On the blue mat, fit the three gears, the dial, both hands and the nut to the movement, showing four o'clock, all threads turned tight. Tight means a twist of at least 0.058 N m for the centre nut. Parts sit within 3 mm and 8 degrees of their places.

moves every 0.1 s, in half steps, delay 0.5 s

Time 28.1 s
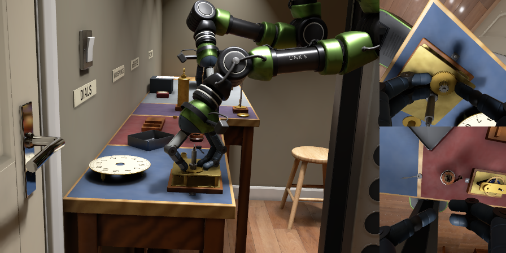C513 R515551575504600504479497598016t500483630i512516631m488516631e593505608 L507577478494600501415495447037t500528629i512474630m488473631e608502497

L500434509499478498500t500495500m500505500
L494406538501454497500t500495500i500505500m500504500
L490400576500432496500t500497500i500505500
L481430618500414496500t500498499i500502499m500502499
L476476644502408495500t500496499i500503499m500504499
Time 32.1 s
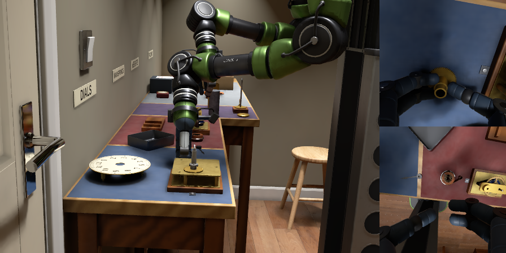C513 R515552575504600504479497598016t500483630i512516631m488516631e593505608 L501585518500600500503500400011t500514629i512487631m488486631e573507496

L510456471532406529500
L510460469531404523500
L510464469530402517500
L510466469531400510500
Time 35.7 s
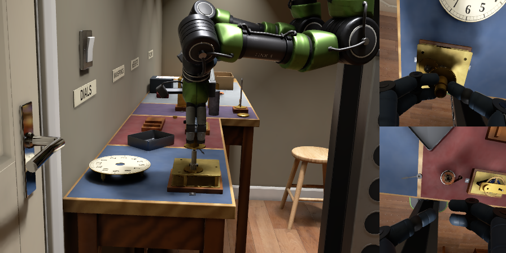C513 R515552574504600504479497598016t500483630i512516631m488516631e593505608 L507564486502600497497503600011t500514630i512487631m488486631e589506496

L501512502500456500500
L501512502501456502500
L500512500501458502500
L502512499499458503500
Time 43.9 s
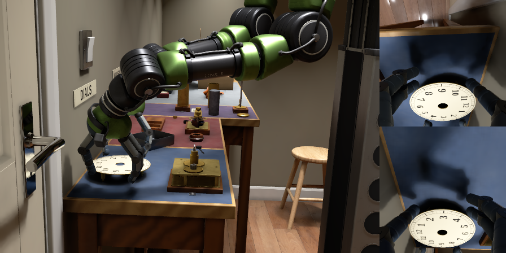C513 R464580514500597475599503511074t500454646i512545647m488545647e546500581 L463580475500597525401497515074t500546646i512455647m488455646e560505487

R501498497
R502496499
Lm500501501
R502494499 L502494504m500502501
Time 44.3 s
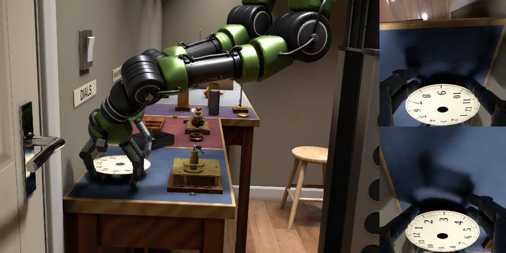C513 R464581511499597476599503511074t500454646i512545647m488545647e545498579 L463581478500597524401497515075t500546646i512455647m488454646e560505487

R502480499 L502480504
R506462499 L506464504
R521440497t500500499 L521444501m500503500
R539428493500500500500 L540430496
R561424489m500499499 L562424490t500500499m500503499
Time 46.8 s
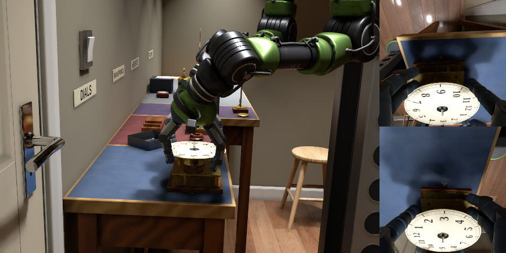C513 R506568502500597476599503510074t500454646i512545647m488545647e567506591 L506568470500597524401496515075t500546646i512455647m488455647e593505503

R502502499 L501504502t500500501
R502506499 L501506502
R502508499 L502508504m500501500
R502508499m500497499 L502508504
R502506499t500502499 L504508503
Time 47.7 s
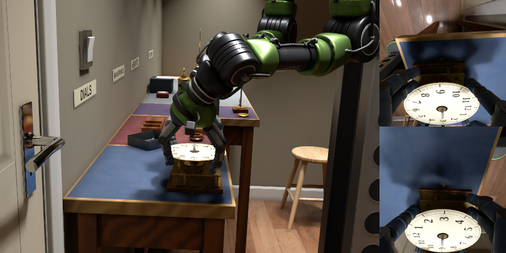C513 R506570501500597476599503510074t500454646i512545647m488545647e567506591 L505570470501597524401497516075t500546646i512455647m488453646e592505503

hold
Rt500500501
Rm500499501
hold
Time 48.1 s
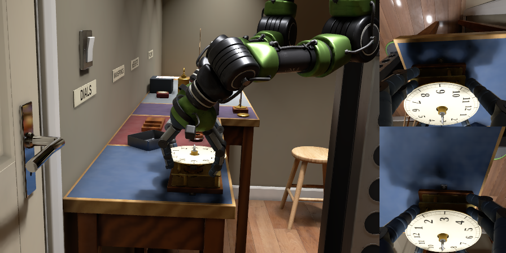C513 R506572501500597476599503510073t500455645i512545647m488544646e567506591 L505572469500597524401496516075t500546646i512455647m488454646e592505503

hold
R502498504 L502498499
R502498508 L502498495
R502498514 L501498488
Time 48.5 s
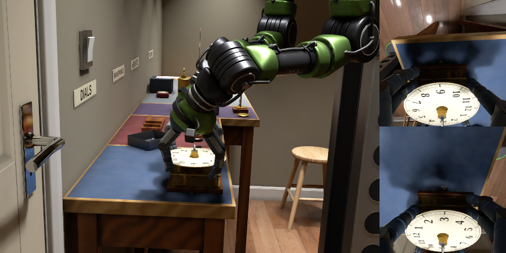C513 R506573501500597475599503510074t500454645i512545647m488545646e567506591 L505573470500597524401497516075t500546646i512455647m488453646e592505503

R501496520 L501496484
R501494521m500500499 L500494482
R502490519500502500500t500501499i500498499m500499498 L499490485
R502488514500504500500t500509488i500490488m500491487 L502486490
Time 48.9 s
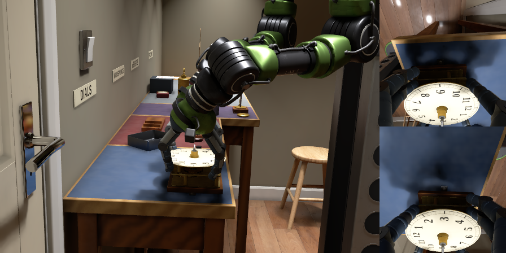C513 R506573502500597475599503510074t500454646i512545647m488545647e567506591 L505573469500597525401497516075t500546646i512455647m488454646e592505503

Rt500512485i500488485m500488485
Rt500511486i500489486m500489487
R502498504t500511493i500490493m500490494
Rt500511497i500490498m500490498
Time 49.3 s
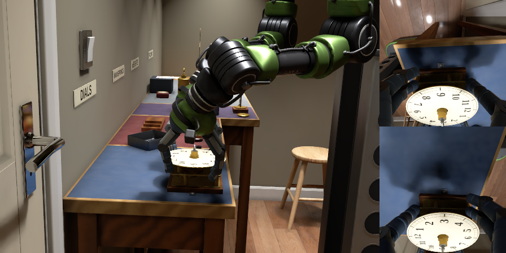C513 R506572504500597475599503510073t500454646i512545647m488544647e568506593 L505572466500597525401496516074t500546646i512455647m488454646e590506502

Rt500507499i500495499m500494499
Rt500506500i500495500m500495500
Rt500501500i500499500m500499500
Rt500501500i500499500
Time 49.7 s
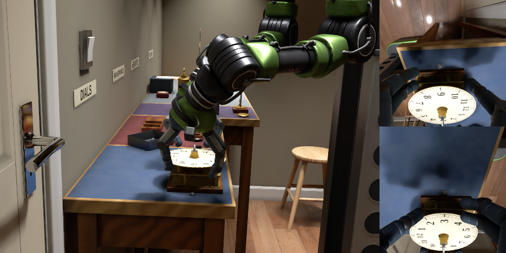C513 R506571506499597475600503509043t500469630i512530631m488529631e569506594 L505571465501597525401497516074t500546646i512455647m488454646e590506502

R503498501t500501500m500499500
R502490504 L502490499
R502482508500502500500 L502480495
R501470526500524500500i500499500 L505462491
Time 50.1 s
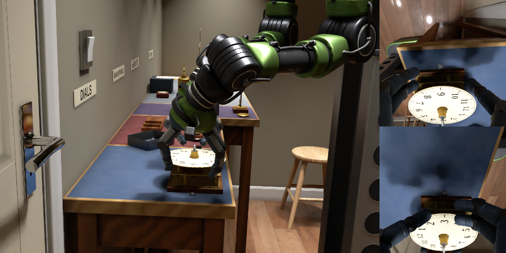C513 R506571506499597475600503509029t500477630i512523631m488522631e569506594 L505571465501597525401497516074t500546646i512455647m488454646e590506502

R502464546502552499500t500501500 L509446487
R501466568504578500500 L523434469
R502474583506594499500m500499500 L539428448
R499482591505600497500i500498500 L551434431
R499486596504604498500m500499500 L556446422
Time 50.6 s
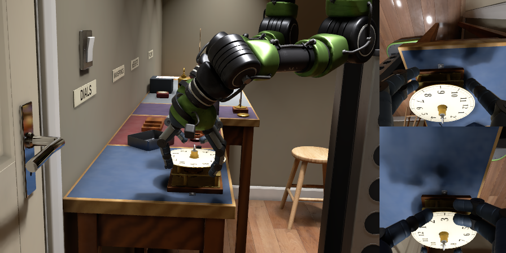C513 R506567508498597475600503501027t500478630i512523631m488521631e569506595 L505567464500597524401496516074t500546646i512455647m488454646e589506502

R497488601499604498500 L551464429
R500490606492604502500 L541480443
R499492614480600505500 L526490466
R501494619470596508500
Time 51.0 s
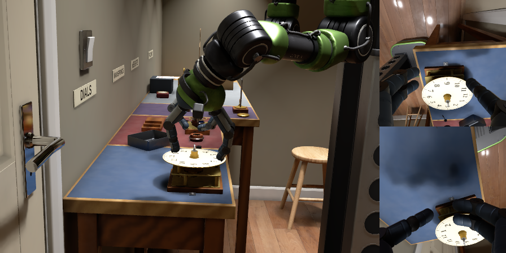C513 R506563520488597481589502455025t500479630i512522630m488521631e571507598 L511556457500597524401496516074t500546646i512455647m488454646e587506503

R501496617464596508500 L505496497
R501496613461596507500
R500496602464596504500
R500498593469596499500
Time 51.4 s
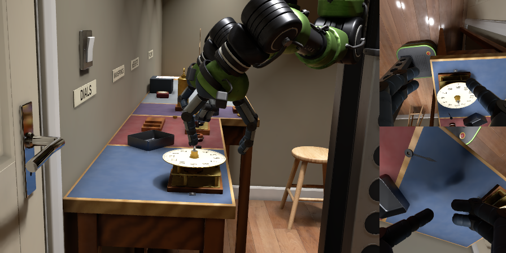C513 R505561538478597486546498411024t500479630i512520630m488520631e574507602 L518552446500597525401496516074t500546646i512455647m488454646e583506501

R498498585471598496500
R498498583474598492500
R494498580473598491500
R491500578472598493500
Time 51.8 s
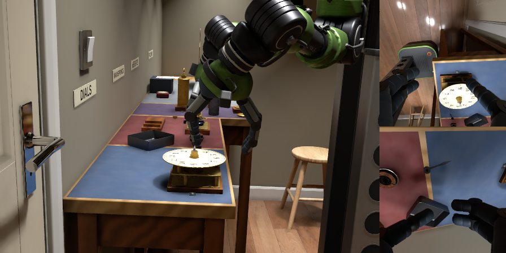C513 R504561560463591482484474405024t500479630i512520630m488520631e583506612 L519551445500597524401496516074t500546646i512455647m488454646e583506500

R490500576471598494500
R491500578471600496500
R496502580472600493500
R501504581474600492500
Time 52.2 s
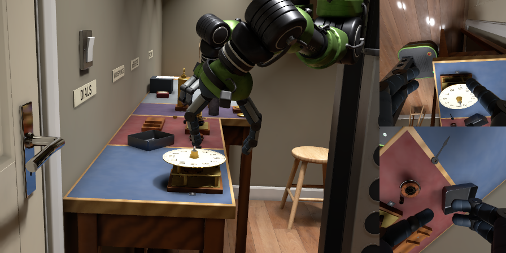C513 R503560573459590489438463431024t500479630i512520630m488520631e589505612 L518551445500597525401497516074t500546646i512455647m488454646e583506500

R506504582474598492500
R507504583474598492500
R505506584475598494500
R500506584476600496500
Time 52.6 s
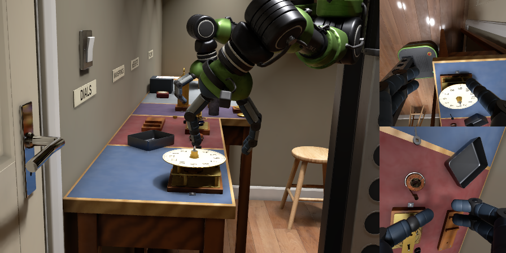C513 R501561587458591498410458486024t500479630i512520630m488520631e592505608 L518551445500597524401497516074t500546646i512455647m488454646e583506500

R498508585476600496500
R495510587477600493500
R495514591476598487500
R495518596475596481500
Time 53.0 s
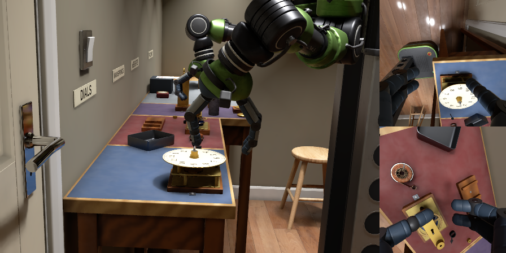C513 R502562602465593507418465546024t500479630i512520630m488520631e593505603 L518551445500597525401497516074t500546646i512455647m488454646e583506500

R495526602473594475500
R494534603473592475500
R496546584476582478500
R497554559482568482500
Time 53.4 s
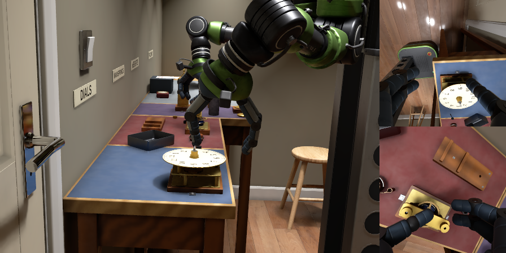C513 R501564619477597511466481592024t500479630i512520630m488520631e590505598 L518551445500597525401496516074t500546646i512455647m488454646e583506500

R501542530489542487500
R502522513497520493500
hold
hold
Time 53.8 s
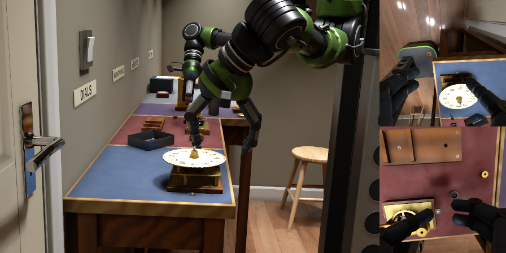C513 R500571635496600502517498598024t500479630i512520630m488520631e577507602 L518551445501597524401497516074t500546646i512455647m488454646e583506500

R502498499501500502500
R503500501
R503512501
R503528501
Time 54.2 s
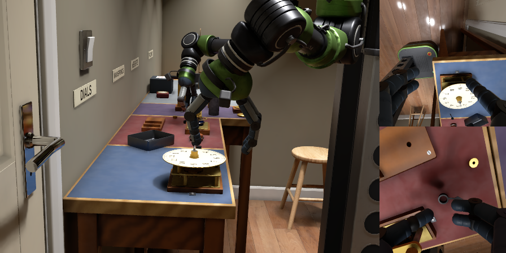C513 R500575638501600499531500595024t500479630i512520630m488520631e574507604 L518551445500597524401497516074t500546646i512455647m488454646e583506500

R503540501
R503542501501500502500 L503500501
R503536501
R502528499t500504500i500497500m500497500
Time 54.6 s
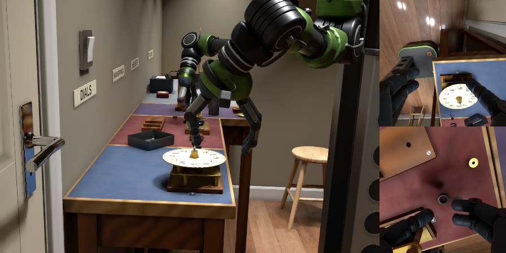C513 R500576638500600500531500595024t500479630i512520630m488520631e574507604 L518551445501597524401497516074t500546646i512455647m488454646e583506500

R502518499t500505500i500495500m500495500
Rt500505500m500495500
Rt500505500i500495500m500495500
Rt500505500i500495500m500495500
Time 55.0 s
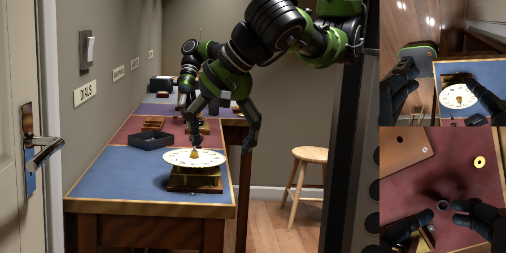C513 R500584638500600500531500595024t500479630i512520630m488520631e573507605 L518552445501597524401497516074t500546646i512455647m488454646e583506500

Rt500505500i500495500m500495500
Rt500501500i500495500m500499500
Rt500501499i500499499m500499499
Rt500503498i500498498m500498498
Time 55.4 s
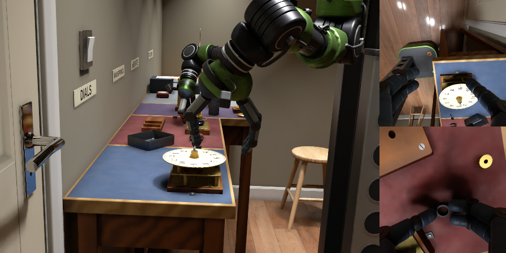C513 R500585638500600500531500595012t500485630i512515630m488515631e573507605 L518552445501597524401497516074t500546646i512455647m488454646e583506500

Rt500504497m500497498
Rt500503498m500498499
hold
Rm500497499
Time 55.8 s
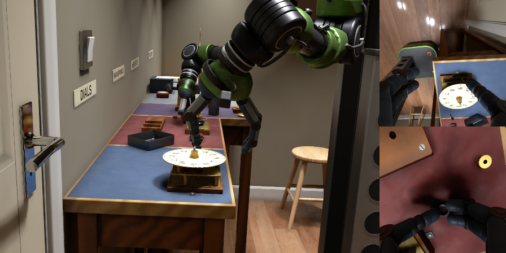C513 R500585638499600500531500595008t500487629i512512631m488513631e573507605 L518552445500597524401497516074t500546646i512455647m488454646e583506500

hold
hold
hold
hold
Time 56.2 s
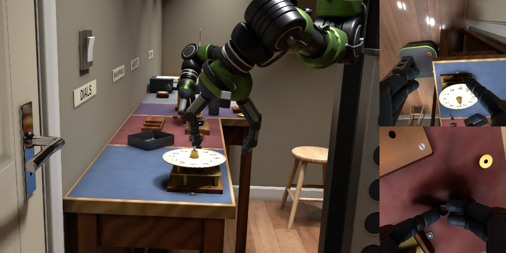C513 R500585638500600500531500595008t500487629i512512630m488513631e573507605 L518552445501597524401497516074t500546646i512455647m488454646e583506500

R502500499
Rt500504498
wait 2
R502474495i500497498m500496498
R502444486
R503414456
R508400423
R508402387
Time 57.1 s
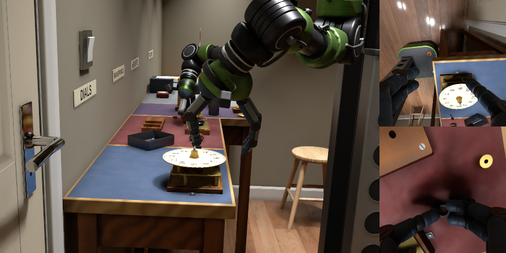C513 R500585638500600500531500595008t500487629i512513631m488513631e573507605 L518552445501597524401497516074t500546646i512455647m488454646e583506500

R509412365
R506426351500502500500
R508438345
R508448341
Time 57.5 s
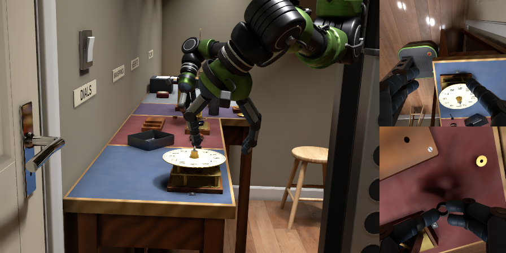C513 R501573631499600500531500595008t500487629i512512630m488513631e578507601 L518551445501597524401497516074t500546646i512455647m488454646e583506500

R509456338
R508462336
R508468335
R508472335498502501500
